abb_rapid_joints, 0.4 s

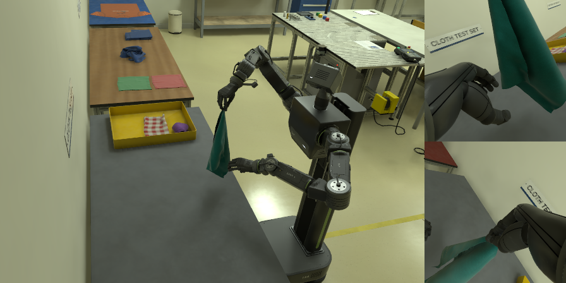R joints 141 30 -111 95 106 -58 40, 527 -39 467, 13 6 -99, 89 43 14, 0, tips 12 40 102, 18 38 104, 4 43 106, -11 39 102, -23 40 92. L joints 82 64 -94 128 33 -26 75, 490 87 215, 22 -52 -83, -81 38 -45, 46, tips 13 -10 104, 17 -68 105, 3 -68 105, -11 -69 102, -23 -71 92. Torso joints 715. Base. Camera 1027 1280 1236, -27 -78 -56, -96 28 6
T_ROB_R: MoveAbsJ [141.4,29.7,-110.8,95.2,106.1,-57.9,40.4], vmax, fine, tool0;
T_ROB_R: g_MoveTo 0.0;
T_ROB_R: Set_thumb [12.4,40.4,101.9];
T_ROB_R: Set_index [18.2,38.3,104.2];
T_ROB_R: Set_middle [3.6,43.0,106.4];
T_ROB_R: Set_ring [-10.8,38.5,101.7];
T_ROB_R: Set_little [-23.5,40.0,92.1];
T_ROB_L: MoveAbsJ [82.1,63.9,-93.6,128.1,32.6,-25.9,74.6], vmax, fine, tool0;
T_ROB_L: g_MoveTo 45.6;
T_ROB_L: Set_thumb [12.9,-10.2,104.0];
T_ROB_L: Set_index [17.5,-68.4,105.2];
T_ROB_L: Set_middle [3.2,-68.4,105.2];
T_ROB_L: Set_ring [-10.9,-68.9,102.1];
T_ROB_L: Set_little [-22.9,-70.7,92.1];
Set_torso [714.6];
Set_base [0.0,0.0,0.0];

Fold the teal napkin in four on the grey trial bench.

T_ROB_R: MoveAbsJ [141.4,29.7,-110.8,95.1,106.1,-57.9,40.4], vmax, fine, tool0;
T_ROB_R: Set_thumb [18.0,67.0,83.5];
T_ROB_R: Set_index [15.6,21.8,95.3];
T_ROB_R: Set_middle [4.0,29.7,99.5];
T_ROB_R: Set_ring [-10.7,38.4,101.7];
T_ROB_L: MoveAbsJ [42.7,55.6,-67.4,135.4,-14.6,-45.3,122.4], vmax, fine, tool0;
T_ROB_L: g_MoveTo 42.9;
T_ROB_L: Set_thumb [12.9,-14.2,104.0];
T_ROB_L: Set_index [17.4,-66.9,105.2];
T_ROB_L: Set_middle [3.3,-68.0,105.1];
T_ROB_L: Set_ring [-10.9,-66.9,102.2];
T_ROB_L: Set_little [-22.9,-69.2,92.1];
Set_base [0.0,0.1,0.0];
